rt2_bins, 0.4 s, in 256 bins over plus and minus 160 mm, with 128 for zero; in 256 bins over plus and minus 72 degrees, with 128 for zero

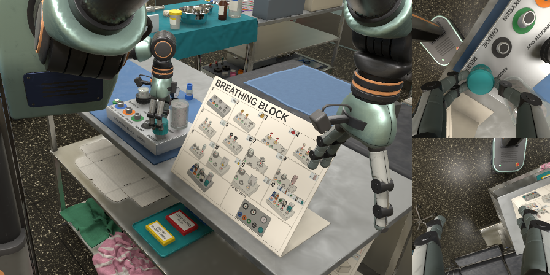R 410 -386 363, 0 0 -100, 0 100 0, 126, tips 0 -75 146, 12 74 147, -12 74 147. L 327 337 99, -3 -1 -100, 58 81 -3, 39, tips 0 28 145, 12 -28 146, -12 -27 146. Base. Camera 20 -787 736, 32 80 -51, 94 -35 6

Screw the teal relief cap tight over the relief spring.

0 128 128 128 128 128 128 0 128 128 128 128 128 128 128 128 128 128 128 128 128 128 128 162 128 144 132 128 115 130 128 114 130 128 128 128
